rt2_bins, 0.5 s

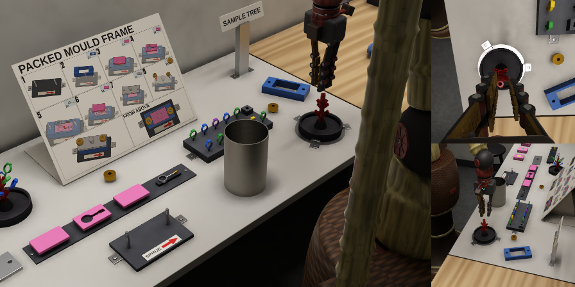R 585 -214 957, -1 -2 -100, 97 23 -1, 18. Camera -471 653 1739, 71 -38 -59, -48 -88 -1

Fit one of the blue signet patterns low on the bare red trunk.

0 154 205 135 129 126 128 220
